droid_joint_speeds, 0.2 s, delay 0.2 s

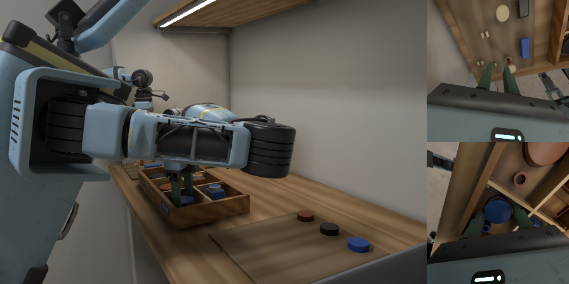R joints 109 38 -84 133 82 -95 -28, 354 -124 42, -1 0 -100, 85 53 -1, 62. L joints 139 63 -99 105 -80 95 2, 491 353 154, 0 0 -100, -64 -77 0, 24. Torso joints 351. Base. Camera -85 -843 358, 59 78 -19, 79 -61 -4

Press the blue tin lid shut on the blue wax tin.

[0.03, 0.00, 0.04, 0.00, 0.06, -0.02, 0.00, 0.44, 0.00, 0.00, 0.00, 0.00, 0.00, 0.00, 0.00, 0.78, 0.000, 0.000, 0.000, 0.00]
